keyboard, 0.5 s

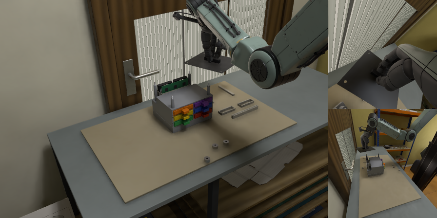R 156 474 1109, 0 100 0, 60 0 80, 7, tips 20 44 148, 31 70 150, 9 69 150, -13 51 67. Base. Camera 654, -3 53 85, 100 6 0

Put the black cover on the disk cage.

> a63 r14 s57 q35 x7
